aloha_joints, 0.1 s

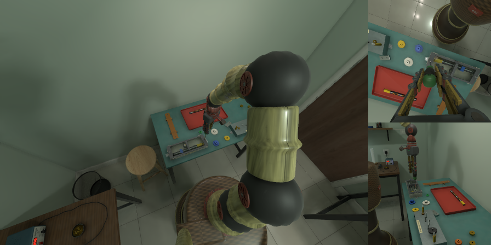R joints 5 6 33 108 -3 33 -37, 485 -46 968, -1 -3 -100, -56 83 -2, 31. Torso joints 266. Base. Camera 45 181 1745, 55 -8 -83, -15 -99 0
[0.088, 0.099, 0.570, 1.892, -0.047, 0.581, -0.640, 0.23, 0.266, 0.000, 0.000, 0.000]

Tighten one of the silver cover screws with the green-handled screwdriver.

[0.086, 0.098, 0.578, 1.889, -0.028, 0.580, -0.101, 0.01, 0.266, 0.000, 0.000, 0.000]
